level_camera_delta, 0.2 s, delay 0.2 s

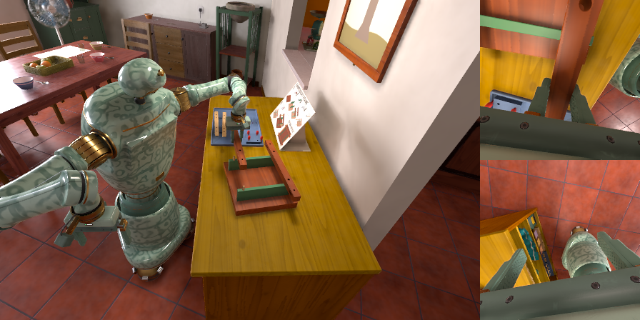R -333 621 372, 0 100 0, -100 0 -5, 110. L 26 686 975, -1 100 1, -99 0 -16, 29. Base. Camera 851, 4 64 77, 100 -6 0

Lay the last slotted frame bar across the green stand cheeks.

R500500500500500500500 L509492398499496499472 B500500500
